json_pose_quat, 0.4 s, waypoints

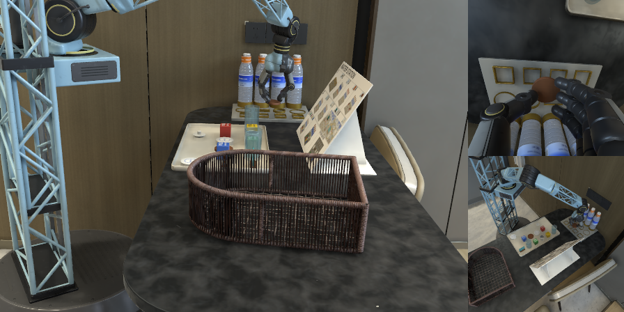R 818 -58 98, -2 15 -99, -85 51 10, 33, tips 0 -27 175, 30 24 178, 0 30 178, -30 23 177. Base. Camera -353 -1631 523, 50 80 -33, 85 -53 2
{"arm": {"position": [0.818, -0.058, 0.098], "rotation": [0.027, -0.488, 0.869, 0.072], "gripper": 0.033, "thumb": [0.000, -0.027, 0.175], "index": [0.030, 0.024, 0.178], "middle": [0.000, 0.030, 0.178], "ring": [-0.030, 0.023, 0.177]}, "base": [0.000, 0.000, 0.000]}

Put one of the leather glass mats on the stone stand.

{"arm": {"position": [0.919, -0.052, 0.081], "rotation": [0.026, -0.475, 0.876, 0.076], "gripper": 0.019, "thumb": [0.000, -0.020, 0.173], "index": [0.030, 0.021, 0.177], "middle": [0.000, 0.023, 0.177], "ring": [-0.030, 0.022, 0.177]}}
